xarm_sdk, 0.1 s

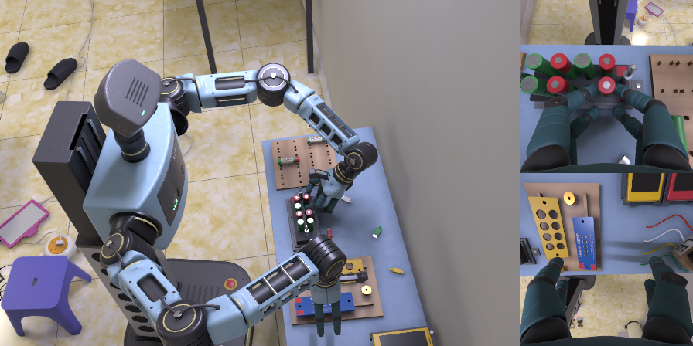R 502 -248 154, 0 0 -100, 19 -98 0, 112, tips 19 -66 131, 19 66 131, -19 66 131, -19 -66 131. L 453 102 40, -56 -12 -82, -20 98 -1, 17, tips 19 17 131, 19 -16 131, -19 -16 131, -19 16 131. Base. Camera 531 -813 1411, -14 59 -80, 99 11 -9
right.set_servo_cartesian([502.4, -247.6, 154.2, -179.9, 0.0, 10.8])
right.set_gripper_position(850)
right.move_thumb(18.6, -65.9, 131.1)
right.move_index(18.6, 65.7, 131.2)
right.move_middle(-18.6, 65.7, 131.2)
right.move_ring(-18.6, -65.7, 131.2)
left.set_servo_cartesian([453.3, 101.8, 39.7, -179.6, -35.2, -168.6])
left.set_gripper_position(128)
left.move_thumb(18.8, 16.6, 130.6)
left.move_index(18.6, -16.5, 130.6)
left.move_middle(-18.6, -16.4, 131.0)
left.move_ring(-18.6, 16.3, 130.8)
base.move(0.0, 0.0, 0.0)

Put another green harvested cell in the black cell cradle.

right.set_servo_cartesian([502.6, -247.7, 154.1, -179.9, 0.0, 10.8])
right.move_thumb(18.6, -65.8, 131.2)
left.set_servo_cartesian([453.6, 101.4, 51.1, -178.9, -34.9, -171.0])
left.set_gripper_position(121)
left.move_thumb(18.8, 17.0, 130.6)
left.move_index(18.6, -16.4, 130.3)
left.move_middle(-18.6, -16.4, 130.8)
left.move_ring(-18.6, 15.8, 130.7)
base.move(-0.1, 0.1, 0.0)
